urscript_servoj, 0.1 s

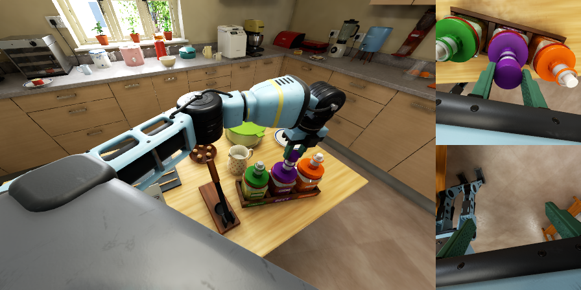R joints 17 103 9 116 -67 107 -151, 285 -460 351, -23 0 -97, 0 -100 0, 110. L joints 103 -5 -87 52 -91 92 -87, 545 -50 241, -1 0 -100, 59 -81 0, 40. Torso joints 494. Base. Head 26 44. Camera 119 36 622, 65 32 -70, 44 -90 0
servoj([0.3000, 1.7991, 0.1485, 2.0281, -1.1611, 1.8642, -2.6418]) # right
rq_move(0) # right
servoj([1.8036, -0.0913, -1.5189, 0.9019, -1.5965, 1.6112, -1.5225]) # left
rq_move(163) # left
set_torso([0.494])
set_base([0.000, 0.000, 0.0000])
set_head([0.4562, 0.7688])

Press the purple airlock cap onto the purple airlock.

servoj([0.3009, 1.7988, 0.1484, 2.0284, -1.1611, 1.8648, -2.6415]) # right
servoj([1.7837, -0.0890, -1.5292, 0.9068, -1.6066, 1.5910, -1.5206]) # left
rq_move(190) # left
set_base([0.000, 0.000, -0.0001])
